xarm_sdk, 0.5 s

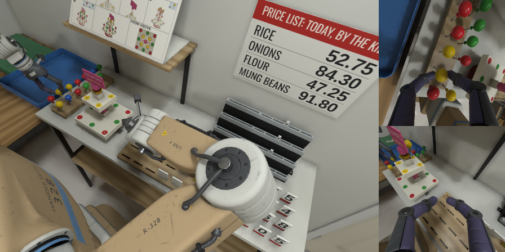R 412 4 1071, 45 62 -64, 81 -59 0, 17, tips 0 -17 146, 0 17 146. L 348 457 937, 33 -29 -90, 52 -74 43, 20, tips 0 18 145, 0 -19 146. Base. Camera 118 -365 1617, 55 32 -77, 62 -78 12
right.set_servo_cartesian([412.1, 3.8, 1070.6, -179.8, -50.1, 53.7])
right.set_gripper_position(115)
right.move_thumb(0.0, -17.0, 145.7)
right.move_index(0.0, 16.6, 146.4)
left.set_servo_cartesian([347.8, 457.2, 937.0, 154.5, -5.3, 38.0])
left.set_gripper_position(134)
left.move_thumb(0.0, 18.0, 145.3)
left.move_index(0.0, -18.5, 146.1)
base.move(0.0, 0.0, 0.0)

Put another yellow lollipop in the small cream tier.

right.set_servo_cartesian([412.0, 3.7, 1070.7, -179.8, -50.1, 53.6])
right.set_gripper_position(117)
right.move_thumb(0.0, -17.2, 145.3)
right.move_index(0.0, 16.8, 146.5)
left.set_servo_cartesian([365.5, 442.2, 991.6, 153.8, -7.1, 33.2])
left.set_gripper_position(37)
left.move_thumb(0.0, 10.3, 142.4)
left.move_index(0.0, -6.4, 142.2)
